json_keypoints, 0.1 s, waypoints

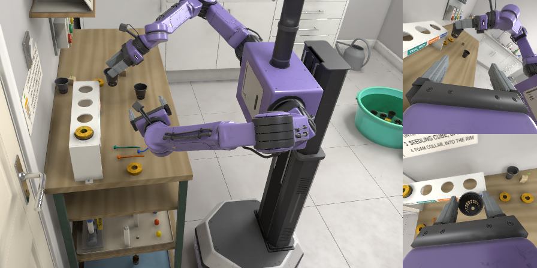R 605 -196 230, 79 7 -61, 9 -100 0, 58. L 493 56 228, 11 -98 -16, -92 -16 37, 94. Base. Camera 556 1084 961, -18 -76 -63, -98 17 8
{"right": {"points": [510.9, -205.0, 303.3, 601.7, -157.4, 229.6, 608.8, -235.2, 229.5]}, "left": {"points": [480.2, 173.6, 246.8, 441.2, 46.6, 248.9, 545.6, 65.0, 207.1]}, "base": [0.0, 0.0, 0.000]}

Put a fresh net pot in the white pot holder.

{"right": {"points": [531.4, -204.3, 304.3, 622.0, -156.0, 230.9, 629.7, -233.6, 230.8]}, "left": {"points": [479.9, 173.2, 246.8, 440.9, 46.2, 249.0, 545.3, 64.6, 207.1]}, "base": [-0.1, 0.0, 0.000]}
